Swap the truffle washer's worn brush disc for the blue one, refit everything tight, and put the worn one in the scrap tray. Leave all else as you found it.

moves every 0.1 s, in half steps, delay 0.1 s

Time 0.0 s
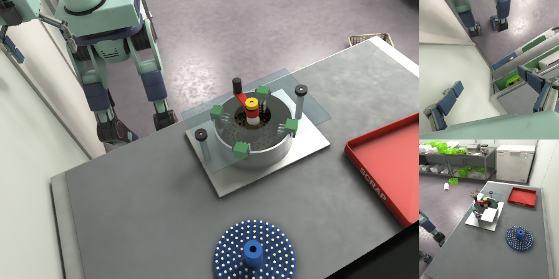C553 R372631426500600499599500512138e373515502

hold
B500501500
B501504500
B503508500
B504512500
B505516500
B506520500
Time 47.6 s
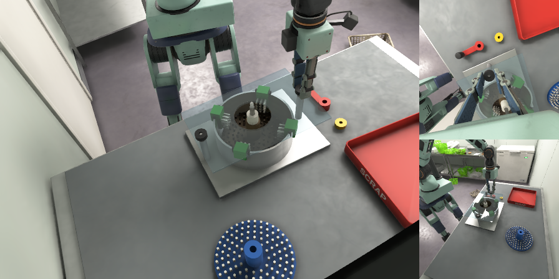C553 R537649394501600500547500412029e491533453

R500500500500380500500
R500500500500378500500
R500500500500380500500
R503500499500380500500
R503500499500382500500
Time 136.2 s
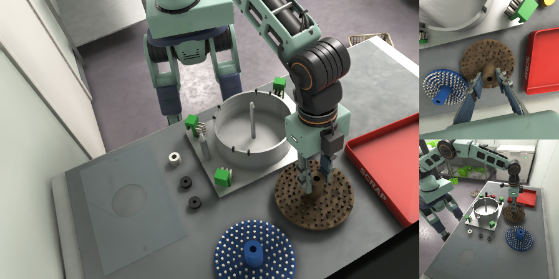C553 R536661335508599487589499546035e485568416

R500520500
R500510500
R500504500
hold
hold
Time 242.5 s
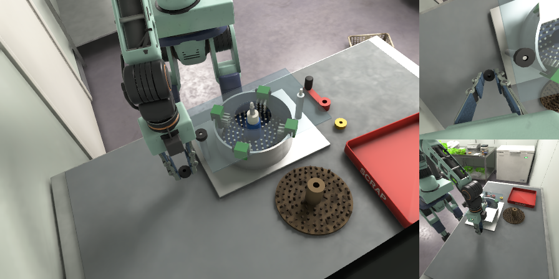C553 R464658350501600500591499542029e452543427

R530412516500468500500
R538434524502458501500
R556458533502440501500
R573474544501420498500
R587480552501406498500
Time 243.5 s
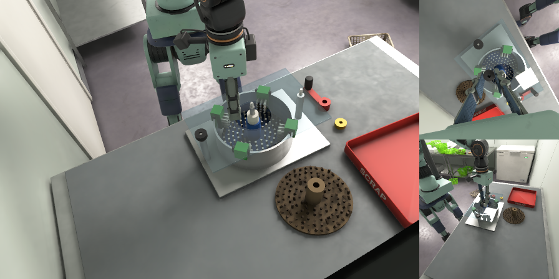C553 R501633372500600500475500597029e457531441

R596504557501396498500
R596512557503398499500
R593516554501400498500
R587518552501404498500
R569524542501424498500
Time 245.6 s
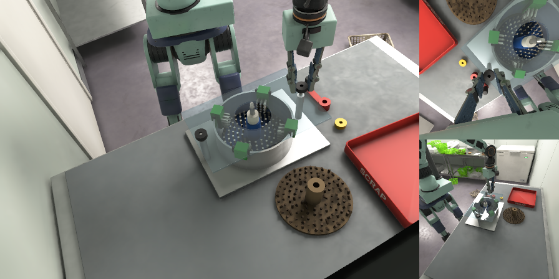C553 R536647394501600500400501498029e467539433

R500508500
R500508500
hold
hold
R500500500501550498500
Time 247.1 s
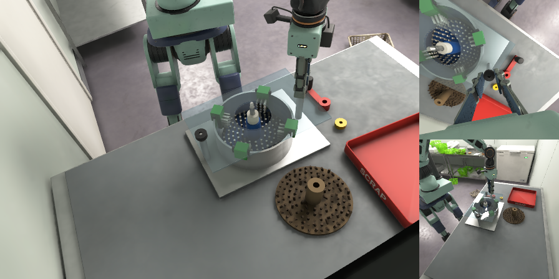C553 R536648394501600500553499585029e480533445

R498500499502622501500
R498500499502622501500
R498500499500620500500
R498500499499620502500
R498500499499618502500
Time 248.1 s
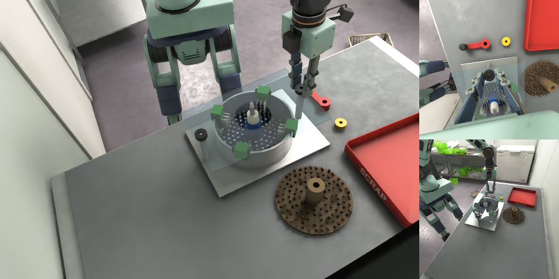C553 R537648394501600500532499405029e493532455

R496500500501610503510
R496500500502572501509
hold
hold
R502502501499490502500
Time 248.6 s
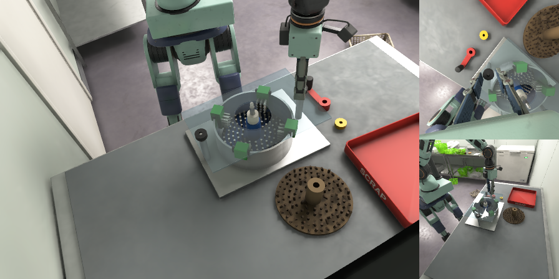C553 R536648394501600500479501402038e496533457

R502500501499450502500
R500500500500406500500
R501500498501384498500
R500500500501380498500
R500500500500380500500
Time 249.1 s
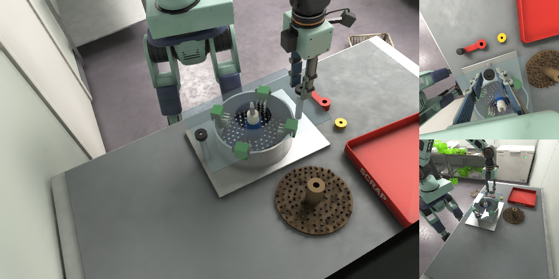C553 R536649394501600500556500417038e491532454

R500500500500380500500
R502500501500380500500
R500500500500380500500
R500500500501382498500
R500500500501382498500e471504476
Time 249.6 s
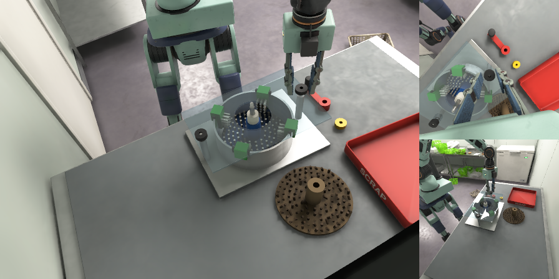C553 R536648394501600500599499515038e485532449

R500500500500380500500
R500500500500380500500
R500500500500382500500
R500500500500380500500
R500500500500382500500
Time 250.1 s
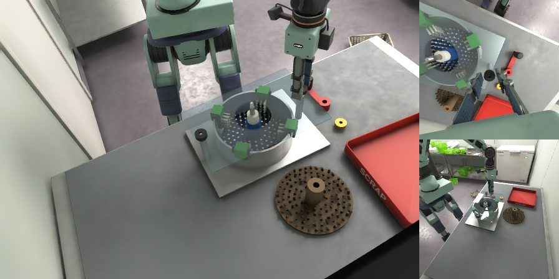C553 R536648394501600500529500596038e478534443

R502500501500382500500
R500500500500380500500
R500500500500378500500
R500500500501380498500
R500502500500380500500
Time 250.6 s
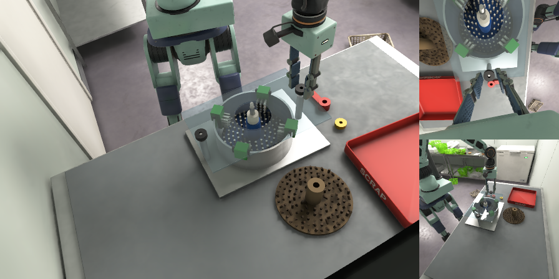C553 R536648394501600500426501568038e472536437

R500502500500380500500
R502500501500388500482
R500498500500432500500
R500500500
R500500500500496500500
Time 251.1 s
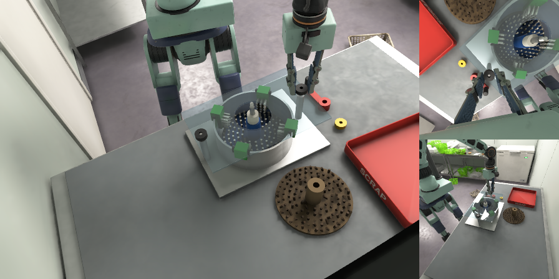C553 R536648394501600500400501498029e467539432

hold
hold
hold
hold
R500500500500550500500
R500500500500600500500
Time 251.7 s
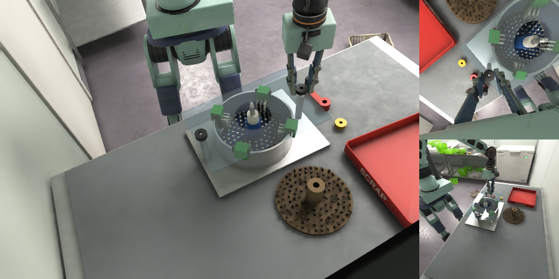C553 R536648394501600500401501512028e468539433

R500500500500620500500
R500500500500620500500
R499500502500620500500
R497500501500620500500
R498500499500620500500
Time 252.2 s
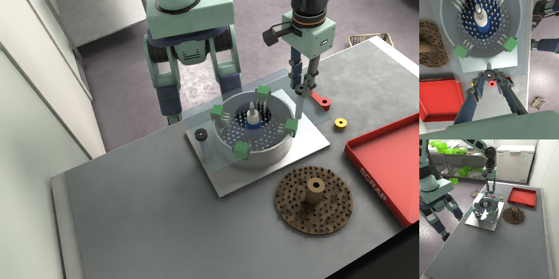C553 R536648394501600500468500595028e475535440

R498500499502620501500
R498500499502620501500
R498500499501620503500
R498500499501618503500
R498500499500618500500
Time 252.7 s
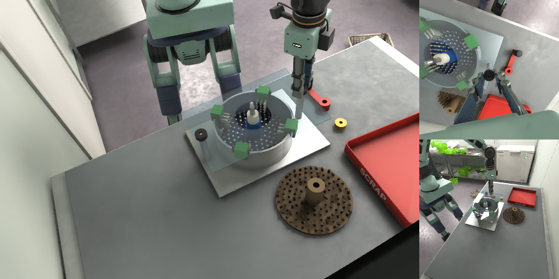C553 R537648394501600500571499571028e482533446

R497500501500622500500e518496516
R498500499499620502500
R498500499499618502500
R498500499500620500500
R498500499502622501500
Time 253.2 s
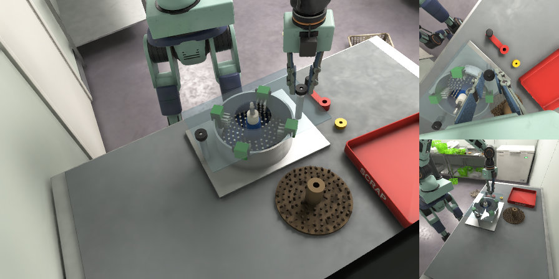C553 R537649394501600500594499466028e487532451

R498500499501620503500
R498500499501618503500
R498500499501620503500
R496500499501620503500
R496500499501612503510
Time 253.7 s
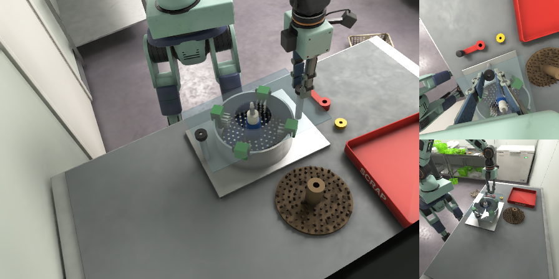C553 R537649394502600500510500401028e494533456

R496500499501570503500
R498500499499526502500
R502502501500504500500
R501500503500490500500
R499500502500448500500
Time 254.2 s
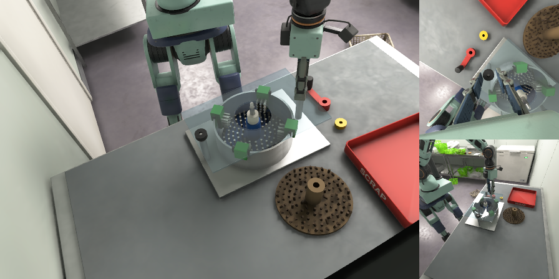C553 R536649394501600500481500402039e495533457

R500500500500404500500
R500500500500384500500
R500500500500380500500
R500500500500382500500
R500500500500380500500
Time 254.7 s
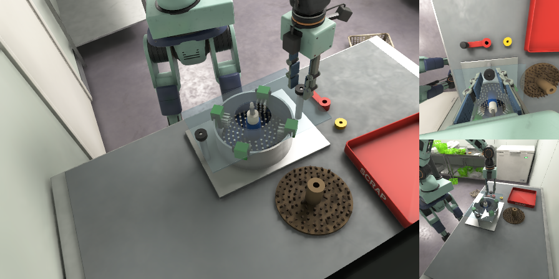C553 R536649394501600500573499432039e490532453

R500500500500378500500
R500500500500382500500
R500500500503380499500
R500500500502380501500
R500500500500380500500
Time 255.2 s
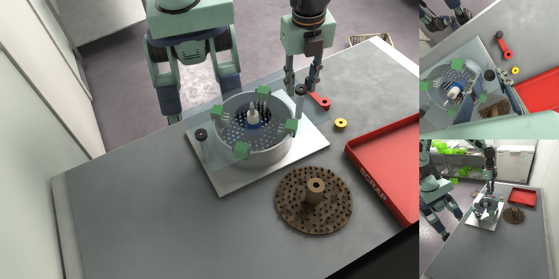C553 R536649394500600500593499537039e484533447

R502500501501380498500
R500500500501382498500
R501500498500382500500
R502500501500382500500
R502500501500380500500
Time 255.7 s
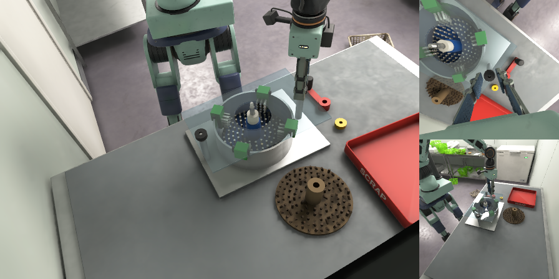C553 R536648394501600500507500600039e478534442

R500500500500380500500
R500502500501380498500e468512472
R500500500501380498500
R498500499500380500500
R502500501500382500500
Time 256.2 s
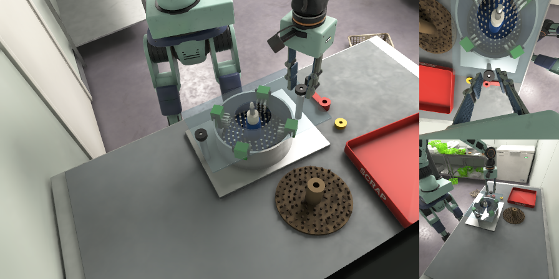C553 R536648394501600500413500550039e470537435

R502500501500388500481
R498500499500428500500
hold
R500500500500496500500
hold
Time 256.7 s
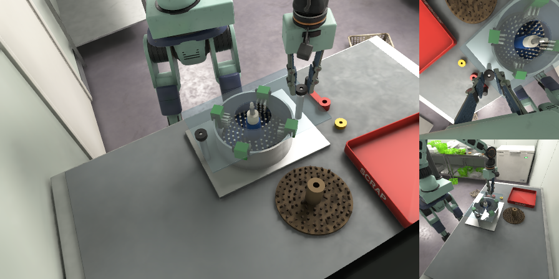C553 R536648394500600500400500498028e467539432

hold
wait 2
R500500500500550500500
R499500502500600500500
R499500502500618500500
R499500502500620500500
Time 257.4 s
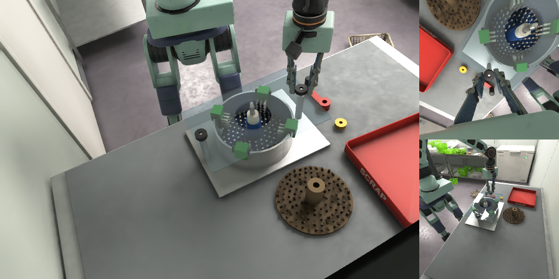C553 R536648394501600500410500544028e471537436

R499500502500620500500
R500500500499620502500
R500500500499618502500
R498500499500620500500
R498500499500620500500
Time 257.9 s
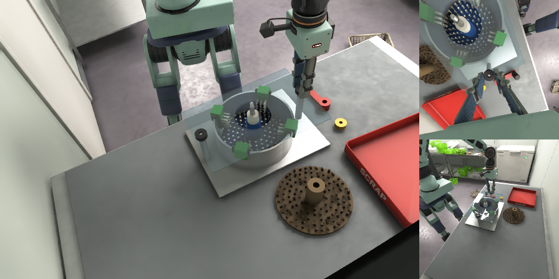C553 R536649394501600500501500600028e478534442

R498500499502620501500
R498500499502620501500
R498500499502620501500
R498500499499620502500
R498500499499620502500
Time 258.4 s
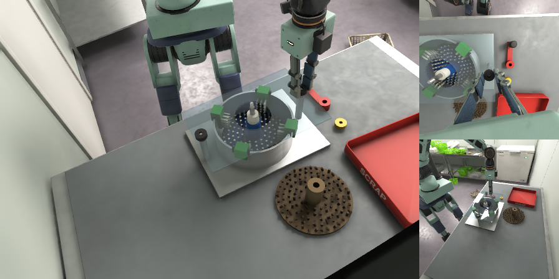C553 R537649394501600501590499543028e484532448

R498500499499620502500
R498500499499618502500
R498500499501620503500
R498500499501620503500
R498500499501620503500
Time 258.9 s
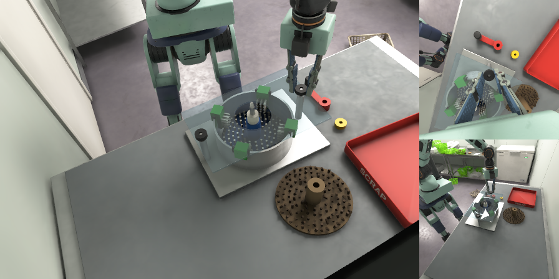C553 R537649394501600500578499437028e490532453

R496500499499620502500
R496500499501620503500
R496500499501612503510e517504511
R496500499499570502500
R497500501500526500500
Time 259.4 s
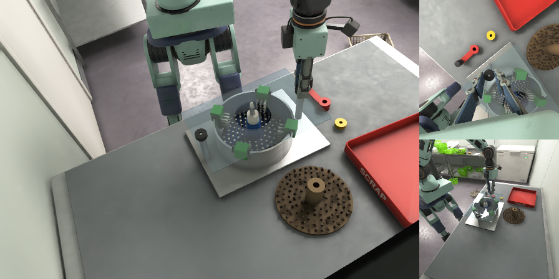C553 R536649394501600500483500401032e495533457

hold
R502502501500490500500
R500502500500450500500
R500500500500406500500
R500500500500384500500
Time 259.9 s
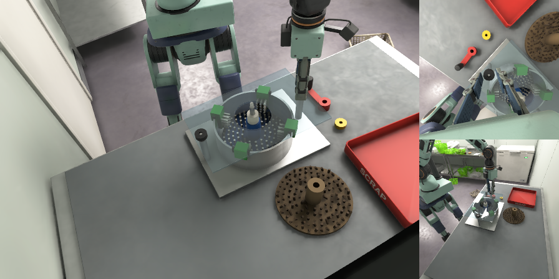C553 R536649394501600500504500400038e493532455

R500500500500380500500
R500500500500380500500
R500500500500380500500
R500500500500382500500
R500500500501380498500
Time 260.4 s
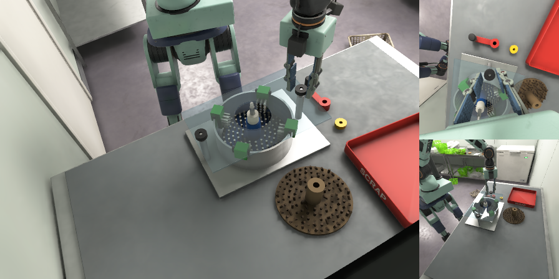C553 R536649394500600500592500460038e487532450

R500500500501380498500
R500500500500380500500
R502500501500380500500
R502500501500382500500
R500500500500382500500
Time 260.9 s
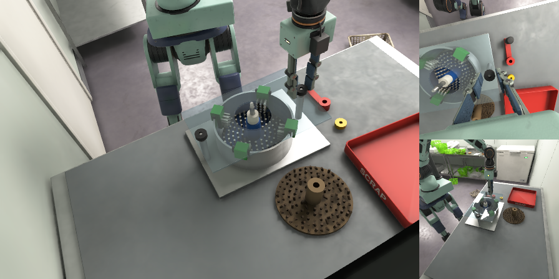C553 R536649394501600500575499566038e481533445

R500500500500382500500
R500500500500380500500
R500500500500380500500
R500500500500380500500
R500500500500380500500
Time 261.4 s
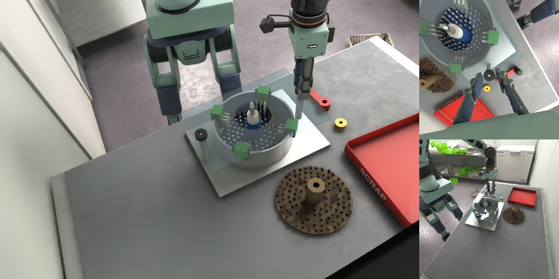C553 R536649394501600500473500596038e474535439

R500500500500382500500
R500502500500380500500
R500500500500380500500
R500500500500390500481
R500500500500430500500
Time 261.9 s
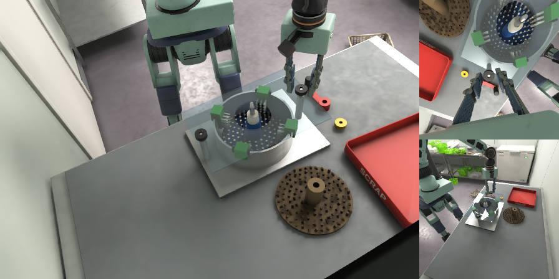C553 R536649394501600500402501519038e468539433

hold
hold
R500500500500500500500
hold
hold
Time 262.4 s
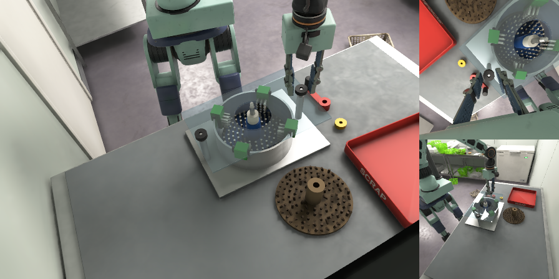C553 R536649394501600500400501498032e467539432

R500500500
hold
hold
hold
hold
R500500500500548500500
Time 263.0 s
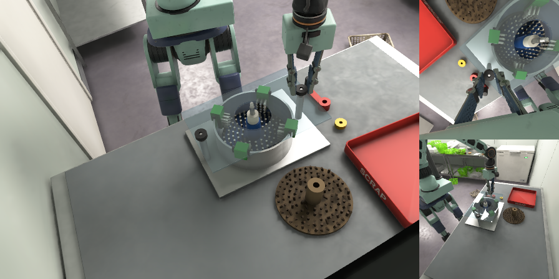C553 R536649394501600500400501498027e467539432

R500500500500598500500
R500500500500616500500
R500500500500618500500
R500500500500616500500
R500500500500616500500
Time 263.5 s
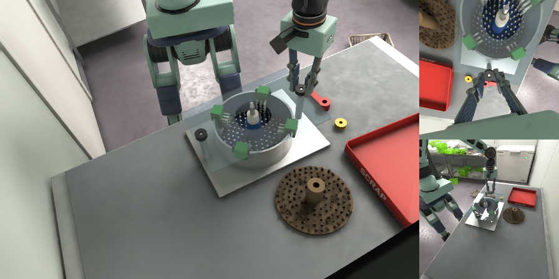C553 R536649394501600500437501577027e474535439

R498500499502616501500
R498500499502618501500
R498500499502616501500
R498500499502616501500
R498500499502616501500
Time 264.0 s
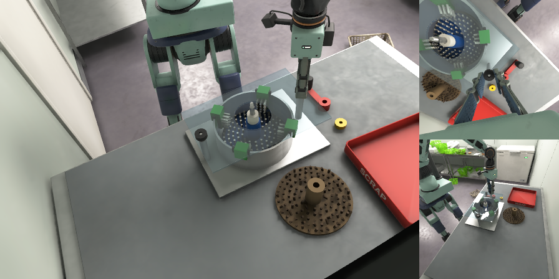C553 R537649394501600500539500592027e480533444

R498500499502618501500
R498500499500618500500
R498500499500616500500
R498500499500616500500
R497500501500616500500e516498513
